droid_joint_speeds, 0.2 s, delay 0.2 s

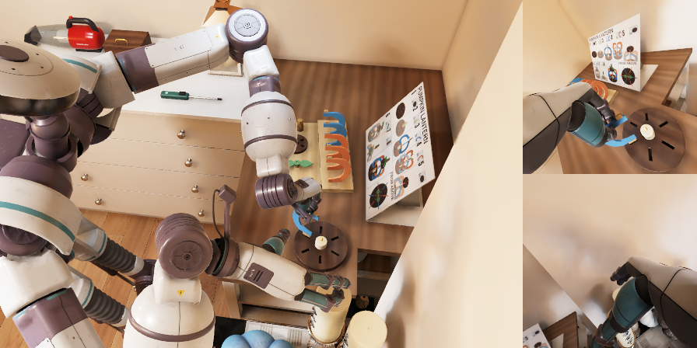R joints 68 48 -12 136 45 -106 104, 635 -257 525, 53 53 -66, 69 -72 -2, 119, tips 21 -14 152, 30 130 154, 6 130 155. L joints 117 28 -115 112 62 -97 141, 658 93 159, 2 2 -100, -58 -81 -3, 1, tips 22 -47 153, 33 -69 154, 9 -68 154. Torso joints 503. Base. Camera 574 -627 1253, -4 62 -79, 100 3 -3

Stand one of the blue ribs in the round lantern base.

[0.00, 0.00, 0.00, 0.00, 0.00, 0.00, 0.00, 0.00, 0.000, 0.000, 0.000, 0.000, 0.000, 0.000, 0.000, 0.000, 0.000, -0.03, 0.04, -0.01, 0.04, -0.08, 0.06, 0.02, 1.00, 0.000, 0.000, 0.000, 0.000, 0.000, 0.000, 0.000, 0.000, 0.000, 0.000, 0.000, 0.000, 0.00]
